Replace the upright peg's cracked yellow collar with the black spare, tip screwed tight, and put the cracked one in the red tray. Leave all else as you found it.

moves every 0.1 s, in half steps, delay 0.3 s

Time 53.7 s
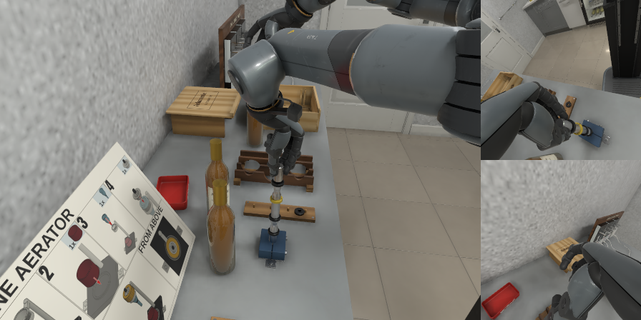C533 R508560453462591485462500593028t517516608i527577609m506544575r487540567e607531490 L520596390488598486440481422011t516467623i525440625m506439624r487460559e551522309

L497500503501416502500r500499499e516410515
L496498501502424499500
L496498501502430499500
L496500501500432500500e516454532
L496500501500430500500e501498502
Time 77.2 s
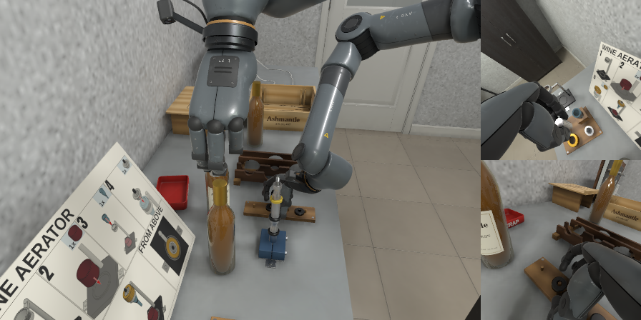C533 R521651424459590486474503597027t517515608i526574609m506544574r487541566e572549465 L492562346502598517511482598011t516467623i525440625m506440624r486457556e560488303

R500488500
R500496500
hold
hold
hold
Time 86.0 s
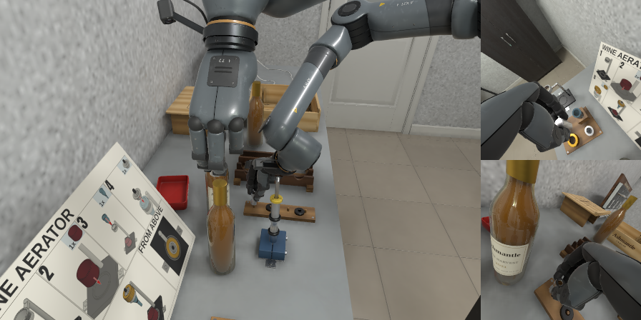C533 R510640424479598495468498595009t517534623i525560624m506559624r486542556e566543462 L492562346502598517511482598011t516468623i525440625m506440624r486457556e560488303

R500510500
R500510500
R500506500
R500500500
hold
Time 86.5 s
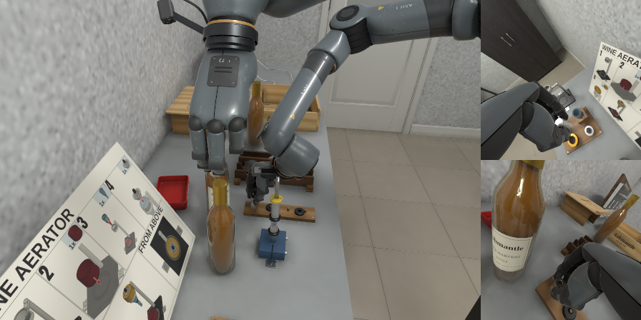C533 R510644424481598497468497595009t517534623i525560624m506559624r486542556e566545460 L492562346502598517511482598011t517468623i525440625m506440624r486457556e560488303

R500500500
hold
hold
hold
Rt503514495
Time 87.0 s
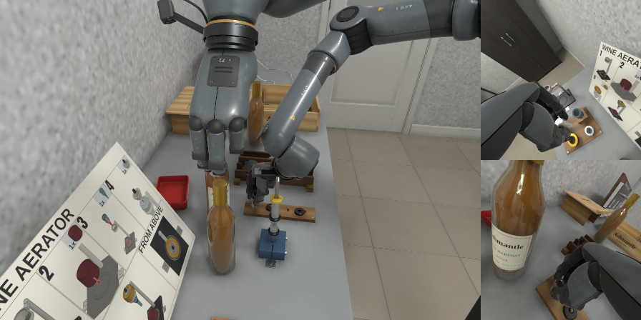C533 R510644424481598497468497595009t517534623i525560624m506558624r486542556e566545460 L492562346502598517511482598011t517468623i525440625m506440624r486457556e560488303

Rt501507498i500496499m500497499
Rt499500500i500501500m500501500
Rt500499500
Rt500499500i500501500m500502500
Rt500498500i500502500m500502500
Rt500497500i500503500m500503500
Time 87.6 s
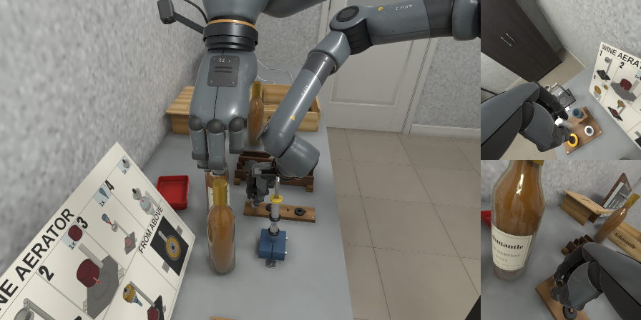C533 R510644424481598497468497595011t517533623i525562625m506560624r486542556e566545460 L492562346502598517511482598011t517468623i525440625m506440624r486457556e560488303

Rt500491500i501509500m500510500r500499504
Rm500510500r500499505
Rr500500506
Rr500499506
Rt500499500r500499505
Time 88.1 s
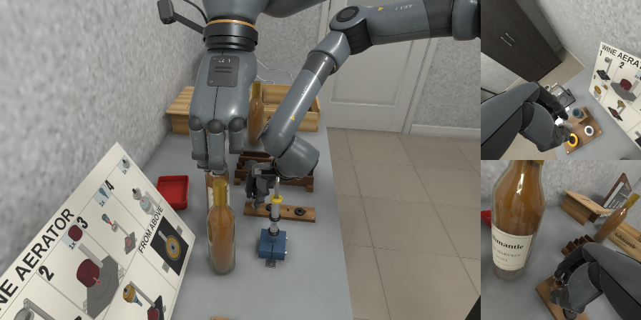C533 R510644424481598497468497595025t517526623i525568625m506567624r487542558e566545460 L492562346502598517511482598011t517468623i525440625m506440624r486457556e560488303

hold
R500496500
R500490500r500500501
R500478500
R500468500
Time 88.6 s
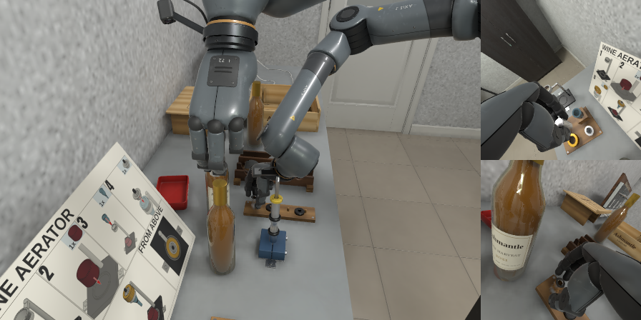C533 R510644424481598497468497595033t516522623i526572625m506572624r487541566e566545460 L492562346502598517511482598011t517468623i525440625m506440624r486457556e560488303

R500470500
R502478499
R500488500
R500496500
hold
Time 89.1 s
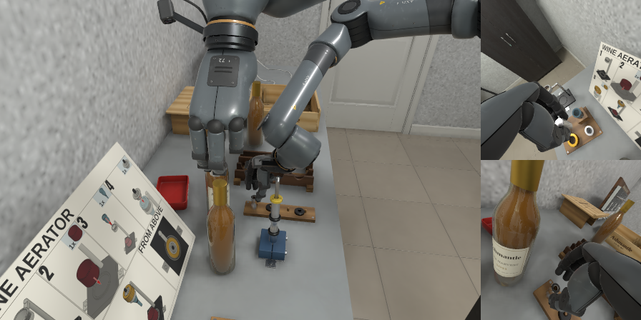C533 R510637424481598497468497595033t516522623i526572625m506572624r487541567e566541462 L492562346502598517511482598011t517468623i525440625m506440624r486457556e560488303

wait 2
Rt500495501i500506501m500495498
Rt500484502i502517502m500481485
Rt500473500i502524501m500474469
Rt500471497i502524498m500479461
Ri502517497m500493471
Rm500500483
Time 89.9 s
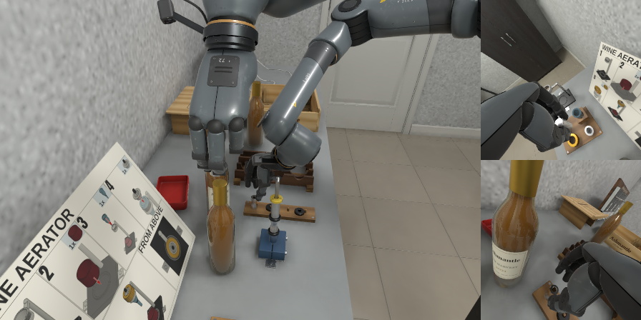C533 R510636424481598497468497595038t516516625i526579626m506564620r487541567e566540463 L492562346502598517511482598011t517468623i525440625m506440624r486457556e560488303

Rm500500492
Rt501498500
hold
hold
R502488495501500502500t500510502i500497501
